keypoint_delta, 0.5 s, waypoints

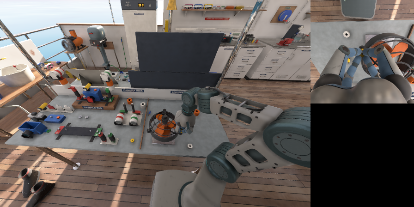R 161 556 337, 0 100 0, -65 0 76, 13, tips 0 -16 158, 14 0 157, 0 16 157, -17 0 158. Base. Head 9 45. Camera 737, 0 71 71, 100 0 0

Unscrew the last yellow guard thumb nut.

R500504500505500534494500465t500499500i505500502m500499500r502500499 B500500500
